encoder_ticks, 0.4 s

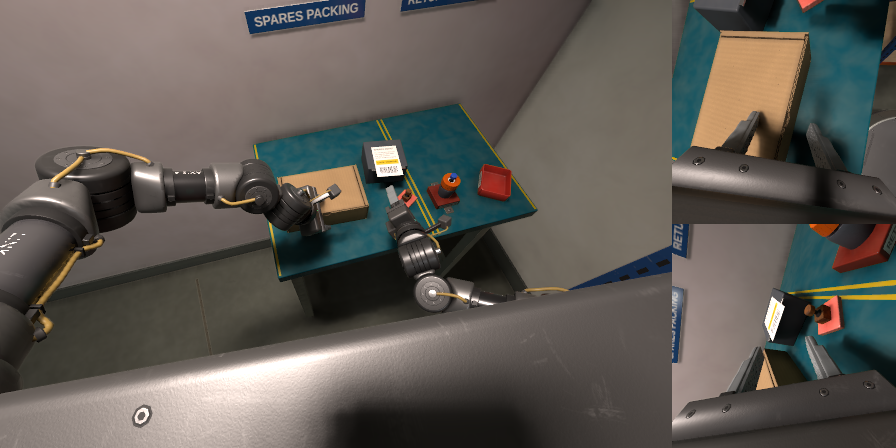R joints 9 31 -65 101 59 -32 -100, 526 -247 90, 95 -8 -30, -30 -52 -80, 59. L joints 69 9 -108 89 -35 -35 -117, 523 -46 73, 38 -38 -84, -92 -7 -38, 67. Torso joints 864. Base. Camera 115 -11 742, 48 -8 -87, -17 -99 0
2155,2396,1312,3197,2722,1688,913,59,2829,2150,818,3056,1651,1648,714,67,864,0,0,2048

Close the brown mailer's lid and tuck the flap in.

2170,2383,1375,3176,2643,1643,1135,59,2830,2150,820,3051,1650,1653,713,66,864,0,0,2048
